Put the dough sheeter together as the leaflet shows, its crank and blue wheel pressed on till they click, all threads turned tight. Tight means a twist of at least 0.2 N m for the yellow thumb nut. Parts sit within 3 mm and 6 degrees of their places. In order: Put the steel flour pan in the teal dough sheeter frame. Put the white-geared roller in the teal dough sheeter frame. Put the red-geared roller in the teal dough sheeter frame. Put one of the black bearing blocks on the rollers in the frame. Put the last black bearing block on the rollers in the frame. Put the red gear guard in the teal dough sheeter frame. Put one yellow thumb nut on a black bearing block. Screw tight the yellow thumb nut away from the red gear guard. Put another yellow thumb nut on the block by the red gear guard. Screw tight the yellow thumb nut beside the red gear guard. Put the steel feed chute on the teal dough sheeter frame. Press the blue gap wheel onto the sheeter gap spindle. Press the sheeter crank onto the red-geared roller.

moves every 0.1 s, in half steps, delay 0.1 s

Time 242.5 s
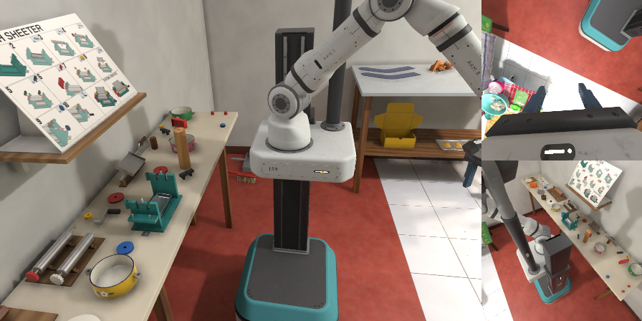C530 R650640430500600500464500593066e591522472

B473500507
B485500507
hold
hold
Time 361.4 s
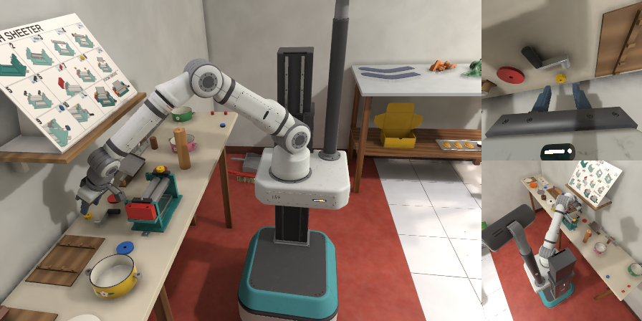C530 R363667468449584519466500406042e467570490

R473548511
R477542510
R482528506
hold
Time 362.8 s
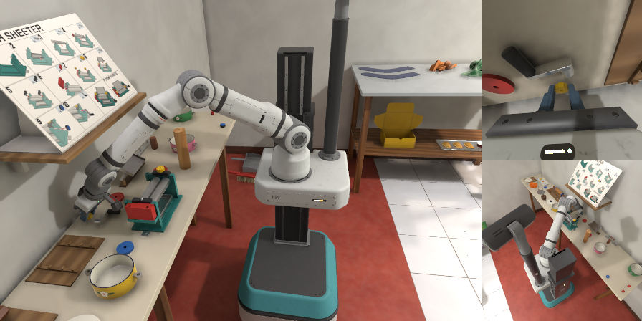C530 R358675470449584518466500406025e462577490

R500492500
R500482500
R507462498500498503500
R518442499501496506500
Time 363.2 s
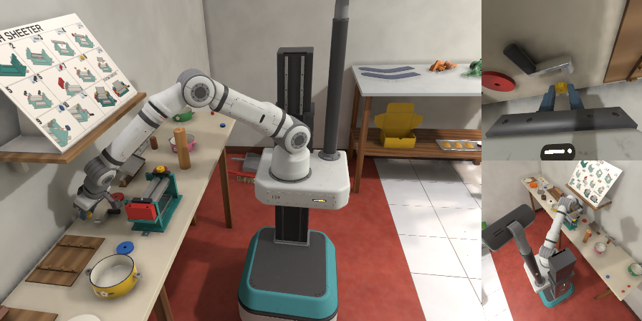C530 R358673470449584518466500406025e462576490

R539430496502494514500
R565432493502490522500
R590436487501486524500
R608432484499482520500
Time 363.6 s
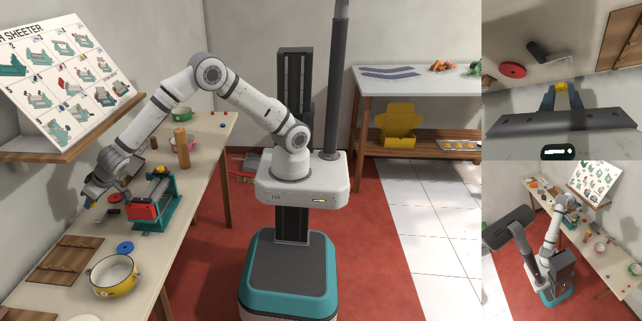C530 R370659468437576515473497404025e476561492

R617430479501480511500
R622432473503480505500
R617436466504480495500
R611440464504480485500
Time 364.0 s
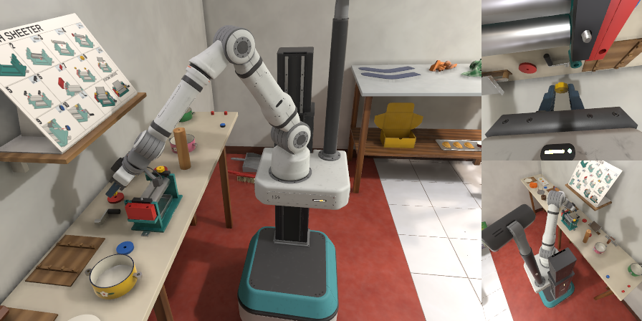C530 R391647463431572508485496401025e492549496

R597452462503482480500
R579466466503484477500
R558488472502488478500
R540510479499490482500
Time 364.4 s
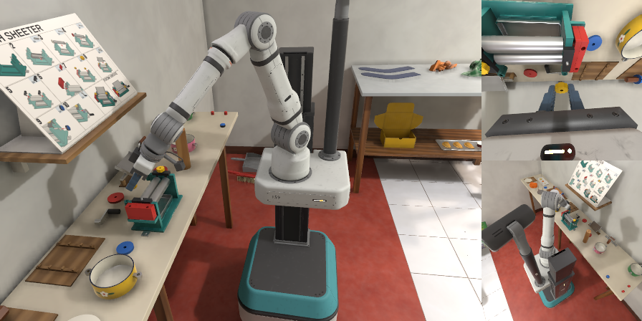C530 R410638456441581501498500400025e509541502

R527524486500494487500
R512526492
R505520497
hold
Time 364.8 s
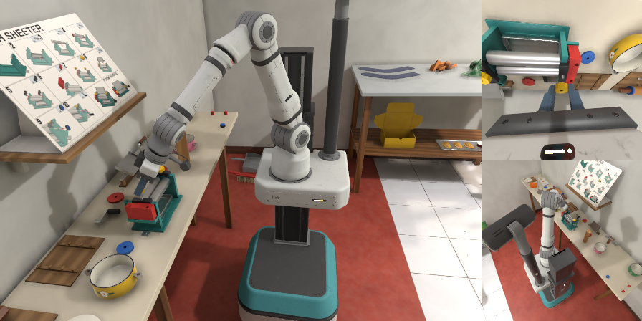C530 R414642454446584500500500400025e509541501

R500502500
hold
hold
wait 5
R498506496
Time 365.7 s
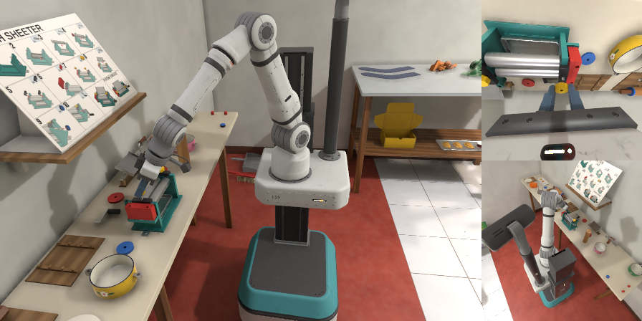C530 R414643454446584500500500400025e508541500

R498512493
R498514493
R500512497
hold
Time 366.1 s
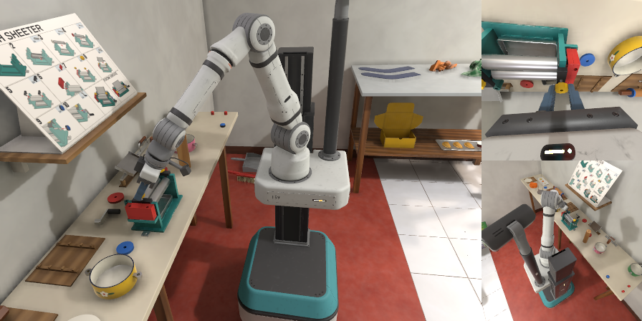C530 R414645453446584500500500400025e507542499

hold
hold
R498502499
R498504499
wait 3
R500504500500506500500
R499504502500514500500
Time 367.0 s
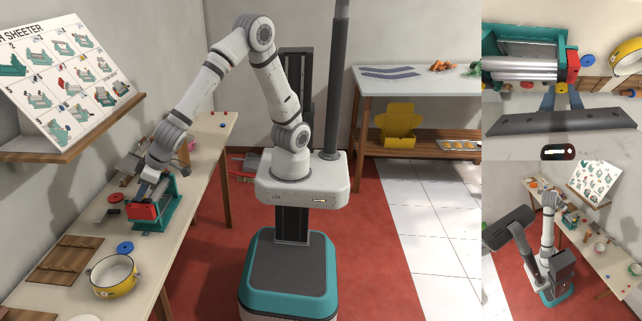C530 R414645453446584500500500400025e506542499

R499504502500524500500
R499504502500532500500
R499504502500542500500
R500504503500548500500
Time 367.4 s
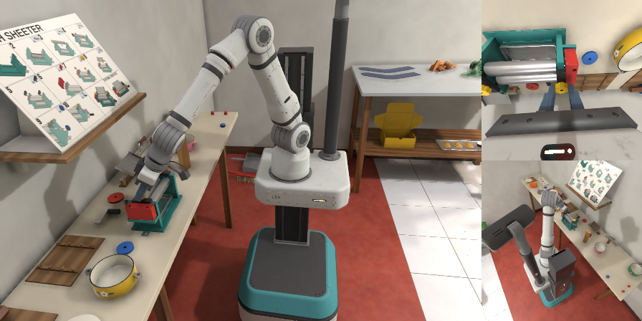C530 R414646453446584508486500401025e505543497

R500504503500552500500
R500504503500552500500
R500504503500552500500
R502502501500552500500
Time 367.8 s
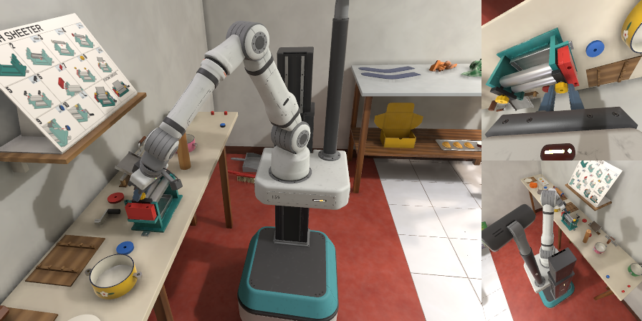C530 R414646454452584525454500411025e502546491

R502502501500552500500
R502502501500552500500
R502502501500552500500
R502502501500552500500
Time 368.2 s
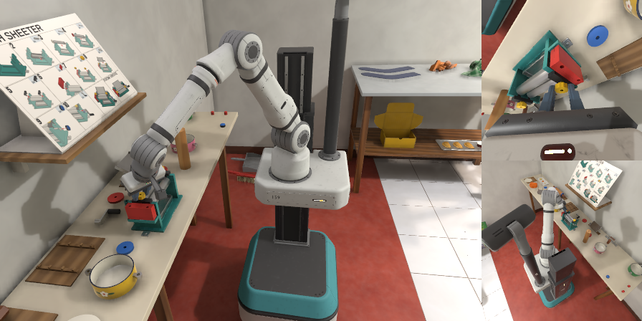C530 R414646454465584542423500436025e495552484

R503500500500552500500
R503500500500552500500
R503498500500554500500
R503498500500552500500
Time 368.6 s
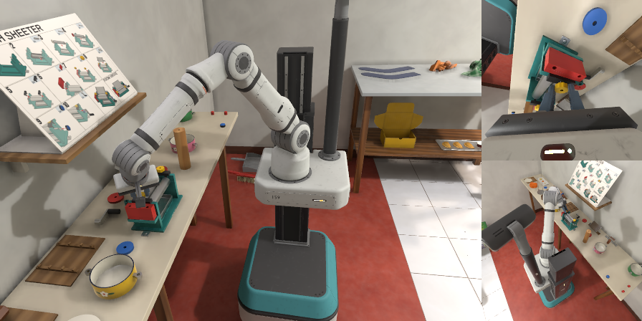C530 R414646454482584551405500468025e488558480

R503496500500552500500
R504496498500550500500
R504496498500546500500
R503494497500538500500
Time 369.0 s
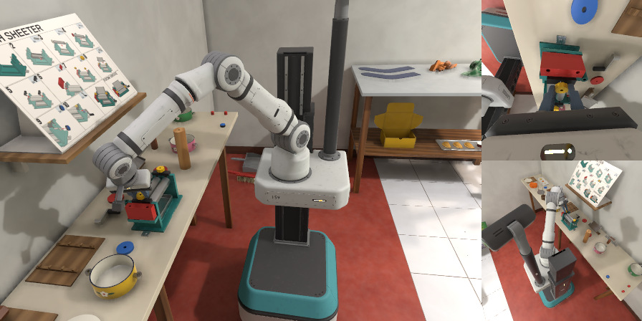C530 R415646455499584554400500499025e483563478

R501494498500524500500
hold
hold
R500498500
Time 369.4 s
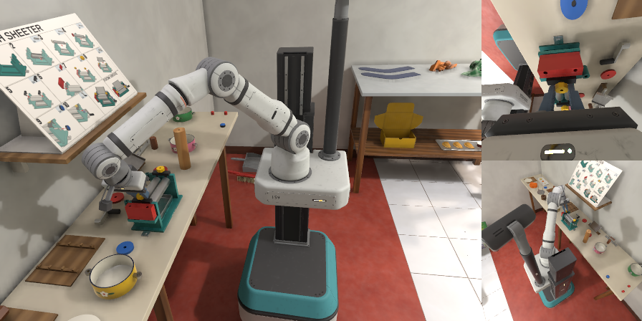C530 R415646455509584553401500517025e480566477

hold
hold
hold
R500500500
hold
hold
hold
R500500500500500500513
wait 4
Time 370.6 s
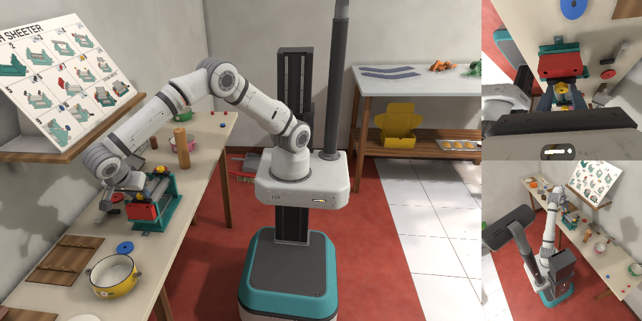C530 R415646455509584553401500517037e480566477

R500498500494494501500
R501496498489484501500
R500496500480472502500
R498500499474460500500
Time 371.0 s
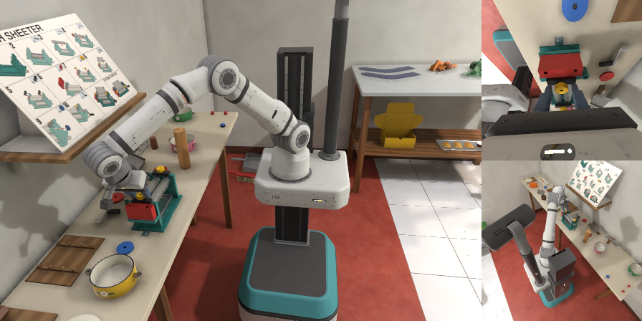C530 R415646454505587550400500510038e483562480

R498504499470450499500
R498504499468442495500
R500502497468438492500
R500502497468434489500
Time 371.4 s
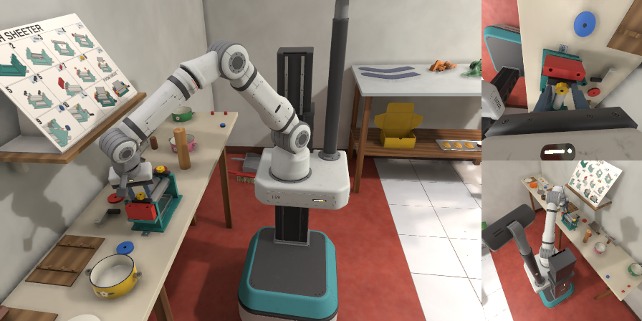C530 R415646454493594533402500480038e488555486

R500502497468434485500
R501502498473434483500
R500502497478434482500
R503502497483434483500
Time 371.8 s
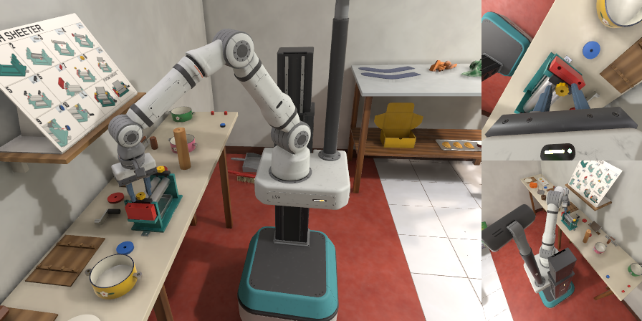C530 R415647454493599510421500439038e491550493

R501500498489448488500
R500500500495474493500
hold
hold
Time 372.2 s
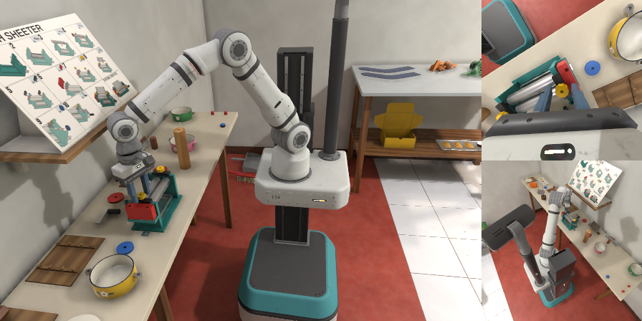C530 R415647453500600500446500416038e490550495

R500500500500500500481
hold
hold
hold
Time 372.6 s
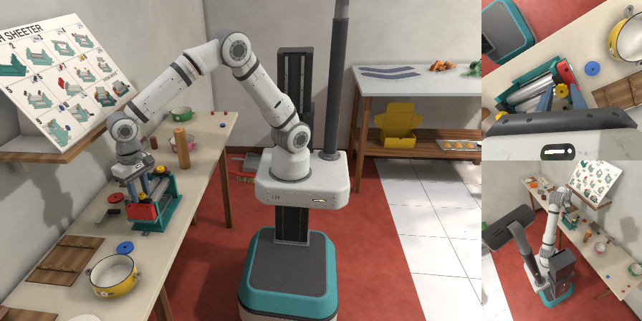C530 R415647453500600500446500416029e490551495

hold
R500500500500530500500
R500500500500578500492
R500500500500616500500
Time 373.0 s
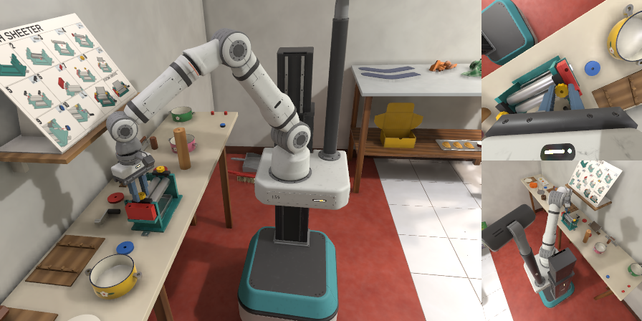C530 R415647453500600500441500419025e490551495

R502500501500628500500
R502500501501630498500
R502500501501630498500
R502500501501630498500
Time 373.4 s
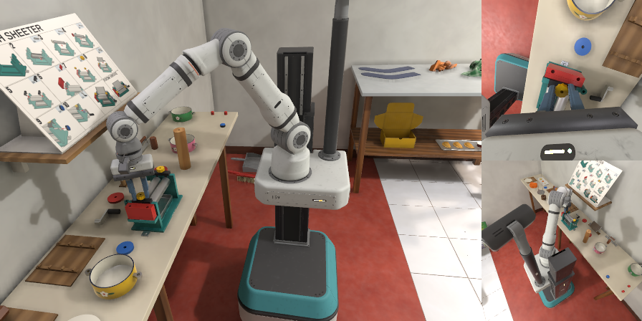C530 R415647453500600500401500489025e490550495

R502500501501630498500
R503500500501630498500
R503500500501630498500
R503500500501628498500
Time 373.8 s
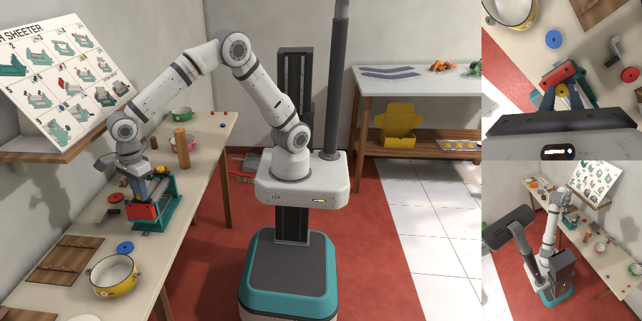C530 R415647453499600500437500578025e490550495

R503500500501628498500
R503498500501630498500
R503498500501630498500
R503498500501630498500
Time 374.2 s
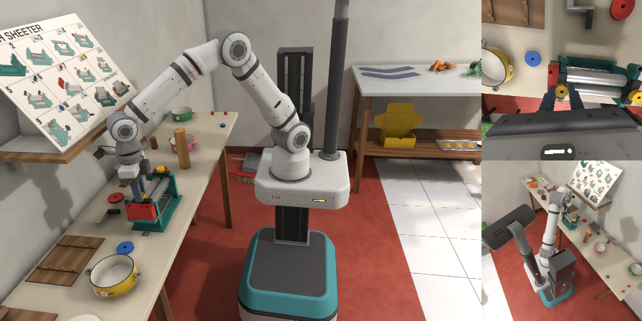C530 R415647453499600500510500600025e490550495

R504498498501630498500
R504498498501630498500
R504498498501630498500
R504498498501630498500
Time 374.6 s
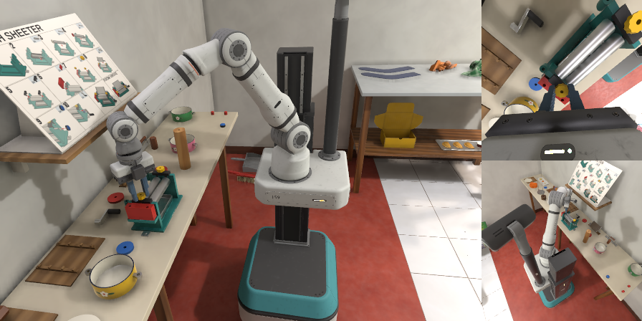C530 R415647453499600500589501545025e490550495

R503498497501630498500
R503498497500630500500
R501498498500628500500
R501498498500598500500
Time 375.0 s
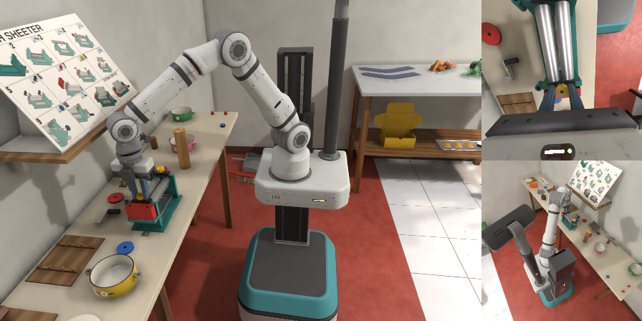C530 R415647453499600500595501469025e490550495

R501498498500550500500
hold
R501498498500502500500
hold
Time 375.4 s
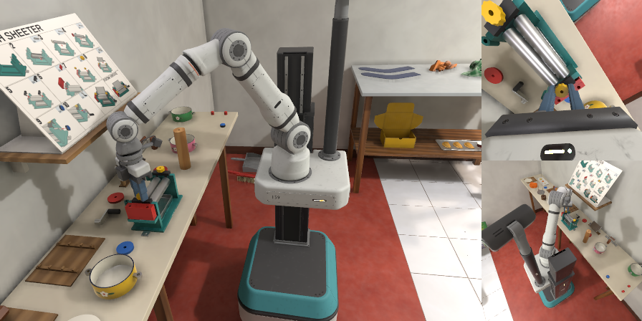C530 R415647453500600500573500432025e490550495

hold
R501498498498500499510
R501498498498500499509
hold
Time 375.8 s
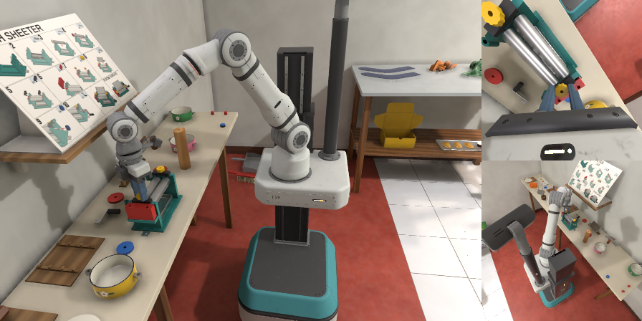C530 R415647453500600500572500431028e490550495

hold
R500500500500488500500
R500500500500444500500
R500500500500400500500
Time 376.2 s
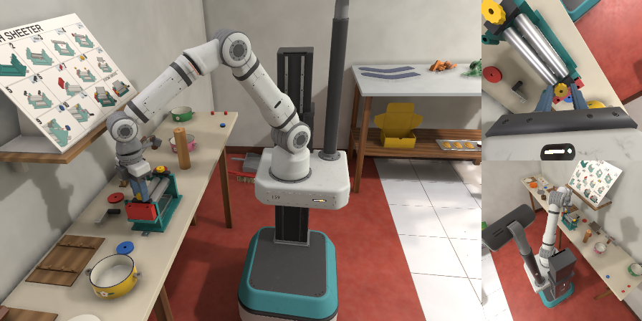C530 R415647453500600500576500435034e490550495

R500500500500376500500
R500500500500372500500
R500500500500370500500
R500500500498370499500
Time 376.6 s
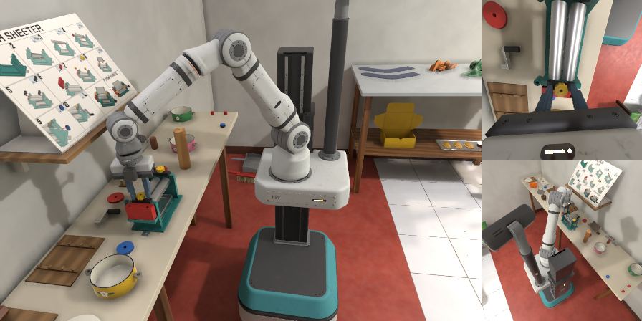C530 R415647453500600500597500524034e490551495

R500500500498370499500
R499500502498372499500
R500500500500372500500
R502500501500370500500
